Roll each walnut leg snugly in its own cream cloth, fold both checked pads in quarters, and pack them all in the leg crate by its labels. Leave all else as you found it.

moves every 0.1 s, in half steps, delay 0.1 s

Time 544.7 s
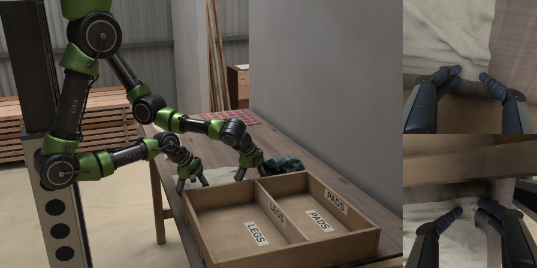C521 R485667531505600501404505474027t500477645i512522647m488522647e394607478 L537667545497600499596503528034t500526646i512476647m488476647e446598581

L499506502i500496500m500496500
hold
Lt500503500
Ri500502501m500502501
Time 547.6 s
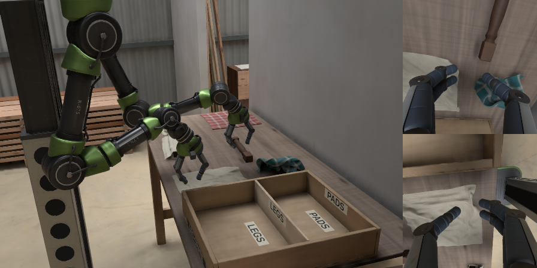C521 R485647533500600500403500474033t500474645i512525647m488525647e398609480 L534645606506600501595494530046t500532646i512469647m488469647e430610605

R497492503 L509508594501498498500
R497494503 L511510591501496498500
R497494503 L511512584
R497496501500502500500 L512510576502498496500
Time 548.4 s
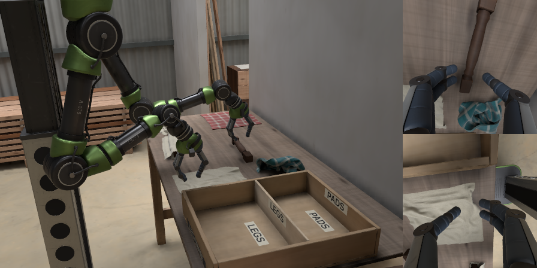C521 R484645534500600500403500477033t500474645i512525647m488525647e399610480 L537649634508600502594492532046t500532646i512469647m488469647e433609612

L505506526
hold
hold
hold
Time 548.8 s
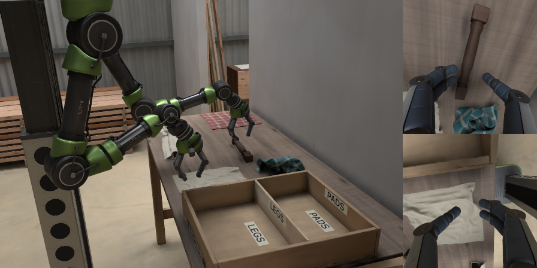C521 R485645534500600500403500477033t500474645i512525647m488525647e400610480 L539650639508600503594492533046t500532646i512469647m488469647e434608614

hold
L498504499
L498510499
L498522499
L500530500499500502500
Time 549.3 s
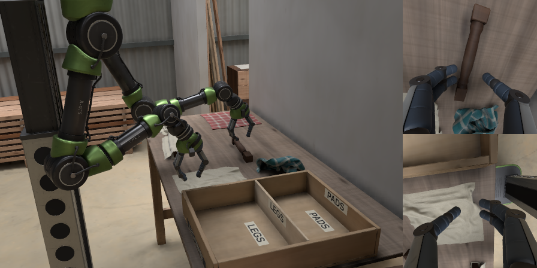C521 R485645534500600500403500478033t500474645i512525647m488525647e400610480 L539651639508600503594492533046t500532646i512469647m488469647e434608614

L500534500
L500536500
L498536499499500502500
L497538501
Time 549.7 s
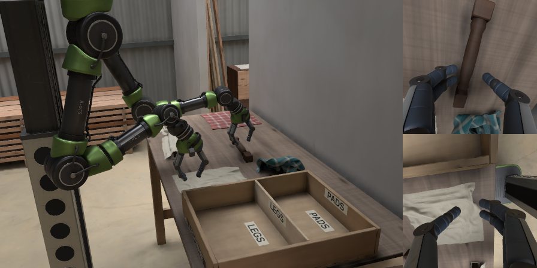C521 R485645534500600500403500478033t500474645i512525647m488525647e400610480 L539657639507600503594493533046t500532646i512469647m488469647e434608614

L497538501499500502500
L498536499
L498530499499500502500
L498524499
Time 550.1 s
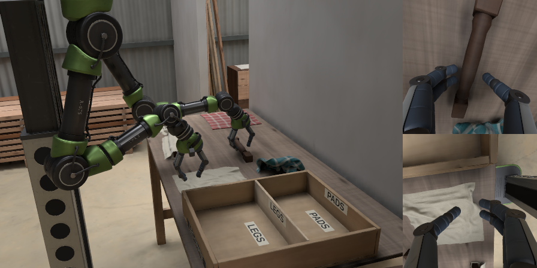C521 R485645534500600500403500478033t500474645i512525647m488525647e400610480 L539664639505600502594494533046t500532646i512469647m488469647e434608614

hold
hold
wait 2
Lt500494500i500505500m500505500
hold
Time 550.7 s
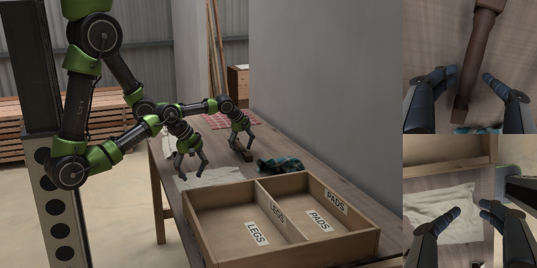C521 R485645534500600500403500478033t500474645i512525647m488525647e400610480 L539666639505600502594495533046t500532646i512469647m488469647e435608614

Lt500494500i500505500m500505500
Lt500494500i500505500m500505500
Lt500494500i500505500m500505500
Lt500494500i500505500m500501500
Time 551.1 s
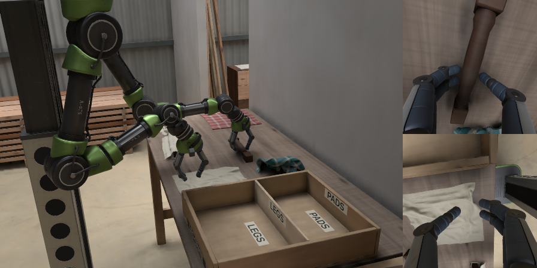C521 R485645534500600500403500478033t500474645i512525647m488525647e400610480 L539666639505600502594495533033t500525646i512475647m488474647e435608614

Lt500499500i500505500m500499500
Li500505500
Lt500493497i500504498m500507498
Lt500486495i500508497m500511497
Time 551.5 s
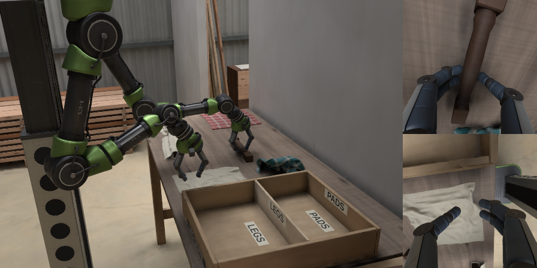C521 R485645534500600500403500478033t500474645i512525647m488525647e400610480 L539666639505600502594495533029t500523646i512479647m488475647e435608614

Lt500482493i500511496m500513496
hold
Lt500485494i500512496
Lt500485495
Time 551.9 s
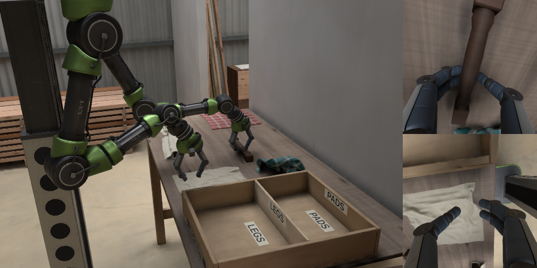C521 R485645534500600500403500478033t500474645i512525647m488525647e400610480 L539666639505600502594495533025t500520645i512479647m488476646e435608614

hold
hold
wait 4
L498492499
L498486499
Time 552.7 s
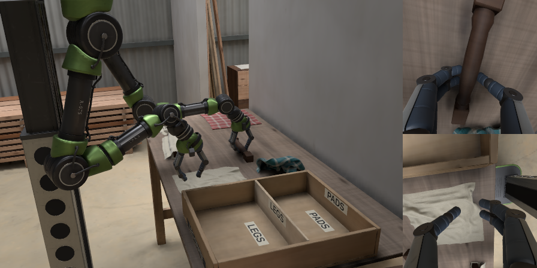C521 R485645534500600500403500478033t500474645i512525647m488525647e400610480 L539666639505600502594495533025t500520645i512479647m488476646e435608614

L498476499
L496470498
L493466497
L489466495
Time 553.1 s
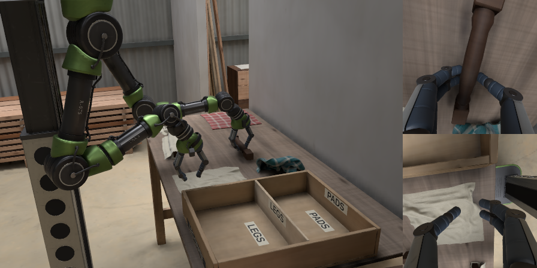C521 R485645534500600500403500478033t500474645i512525647m488525647e400610480 L539663639505600502594495533025t500520645i512479647m488476646e435608614

L483464489
L476464479500498500500
L465464464
L455466451
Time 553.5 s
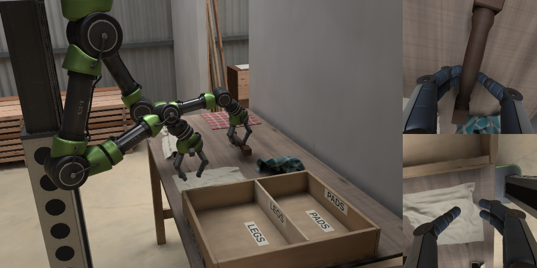C521 R485645534500600500403500478033t500474645i512525647m488525647e400610480 L536657637505600502594495533025t500520645i512479647m488476646e432609613

L452472444500498500500
L453480440
L458488438
L465494438497498501500
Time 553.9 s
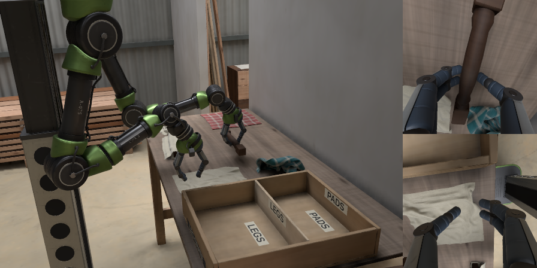C521 R484645534500600500403500478033t500474645i512525647m488525647e400610480 L528653628505600502594494534025t500520645i512479647m488476646e425612610

L469498438
L472498437500496500500
L475498434
L476498432500498500500
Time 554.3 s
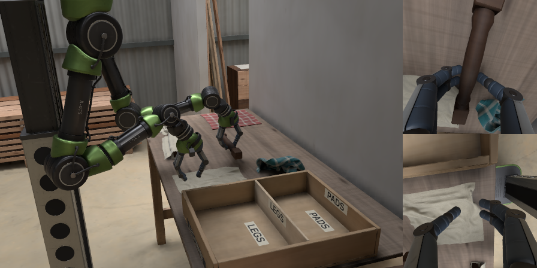C521 R485645534500600500403500478033t500474645i512525647m488525647e400610480 L524653617505600502593495535025t500520645i512479647m488476646e420613607

L477498430
L477498428500498500500
L479498429500498500500
L480498427
